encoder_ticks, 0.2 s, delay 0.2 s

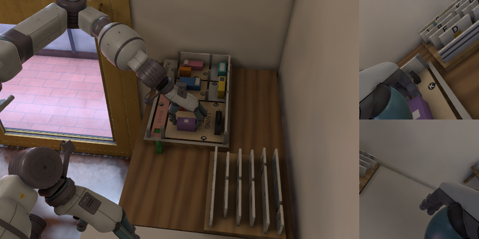R joints 124 43 -76 127 62 -98 81, 651 -74 250, 0 -1 -100, 100 -5 0, 119, tips 21 -14 152, 30 130 154, 6 130 155. L joints 119 90 -99 117 50 -54 52, 642 546 45, 2 10 -99, -98 -20 -4, 67, tips 22 -13 153, 30 -100 154, 6 -101 154. Torso joints 356. Base. Camera 947 -425 1042, -23 68 -70, 95 33 0
3456,2541,1183,3492,2754,936,2970,119,21,-14,152,30,130,154,6,130,155,3401,3072,919,3380,2615,1431,2637,67,22,-13,153,30,-100,154,6,-101,154,356,0,0,2048

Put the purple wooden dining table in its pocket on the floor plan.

3455,2542,1183,3492,2754,936,2970,119,21,-14,152,30,130,154,6,130,155,3398,3075,924,3347,2699,1464,2594,52,23,-30,152,29,-90,153,7,-93,153,356,0,0,2048
